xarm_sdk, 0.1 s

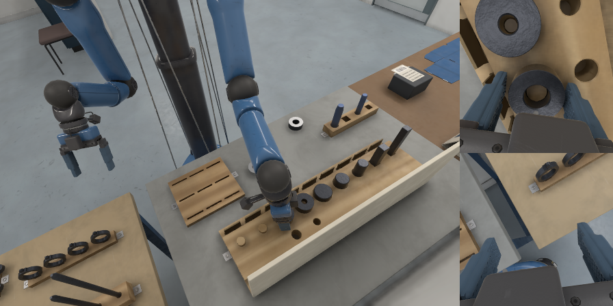R 416 -261 205, 50 0 -87, 0 -100 0, 94. L 610 275 65, 3 17 -99, 99 -17 0, 68. Base. Camera 886 148 760, -62 0 -79, 15 98 -11
right.set_servo_cartesian([415.7, -261.1, 204.7, -180.0, -30.0, -0.1])
right.set_gripper_position(850)
left.set_servo_cartesian([610.3, 275.3, 65.1, -179.8, -9.9, 80.0])
left.set_gripper_position(619)
base.move(0.0, 0.0, 0.0)

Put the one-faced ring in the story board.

right.set_servo_cartesian([415.6, -261.1, 204.9, -180.0, -30.0, -0.1])
left.set_servo_cartesian([610.3, 275.3, 65.1, -179.9, -9.9, 80.1])
left.set_gripper_position(664)
base.move(0.1, -0.1, 0.0)
